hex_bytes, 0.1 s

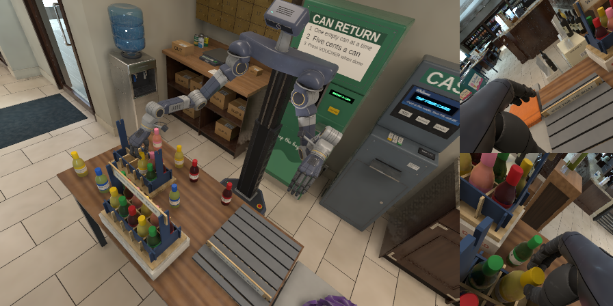R -318 826 807, 2 100 -3, -62 -1 -78, 19, tips 14 28 124, 24 62 126, 6 63 125, -10 43 55, -22 42 51. L 376 666 580, -15 97 -19, 59 24 77, 96, tips 15 12 123, 21 -106 124, 4 -106 125, -13 -107 122, -28 -104 102. Base. Camera 1013, 11 67 73, 99 -15 0

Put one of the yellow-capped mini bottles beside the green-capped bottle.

7FD7FC885800800800F57800800800800800800800800800800800800800800800800800800800800800000800800800800800800800800800800800800800800800800800800
